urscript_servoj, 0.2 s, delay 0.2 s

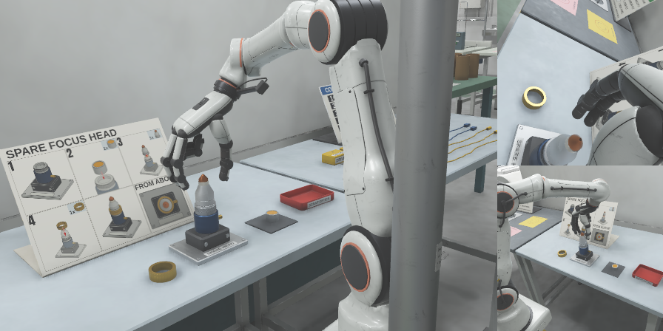R joints 22 13 92 10 94 -127, 572 -68 178, -1 0 -100, 38 92 0, 76, tips 21 18 177, 34 115 178, 9 115 178, -14 57 94, -30 55 85. Torso joints 433. Base. Camera -292 634 543, 68 -67 -30, -71 -70 -5
servoj([0.3922, 0.2246, 1.6110, 0.1658, 1.6394, -2.2179])
rq_move(112)
set_thumb([0.021, 0.018, 0.177])
set_index([0.034, 0.115, 0.178])
set_middle([0.009, 0.115, 0.178])
set_ring([-0.014, 0.057, 0.094])
set_little([-0.030, 0.055, 0.085])
set_torso([0.433])
set_base([0.000, 0.000, 0.0000])

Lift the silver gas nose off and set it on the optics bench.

servoj([0.3922, 0.2407, 1.6846, 0.2226, 1.5396, -2.2390])
set_little([-0.030, 0.055, 0.084])
set_base([0.000, 0.000, -0.0001])
